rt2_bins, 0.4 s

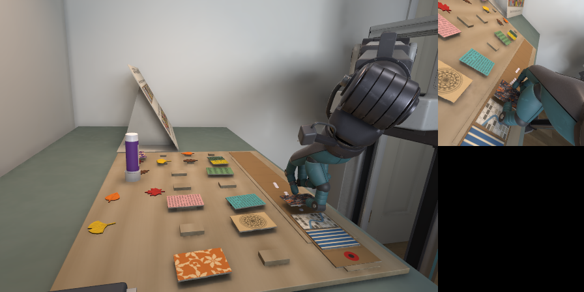R 594 322 884, 0 3 -100, -14 -99 -3, 16, tips 17 22 105, 17 74 105, 7 33 76, -8 29 69, -17 31 61. Base. Camera 909 665 1100, -36 -90 -26, -93 36 5

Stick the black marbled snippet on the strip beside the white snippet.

0 128 127 118 129 126 132 250 128 128 128 128 128 128 128 128 128 128 128 128 128 128 128 128 128 128
